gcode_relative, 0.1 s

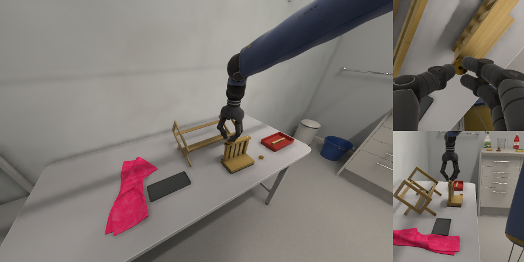R 735 16 200, 0 0 -100, -29 -96 0, 8, tips 0 -16 177, 15 14 178, -15 14 178. Base. Camera 142 22 597, 81 23 -54, 27 -96 0

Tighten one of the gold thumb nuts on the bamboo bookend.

G91 G1 X-0.6 Y0.2 Z-0.4 A0.0 B0.0 C11.2 S8.2
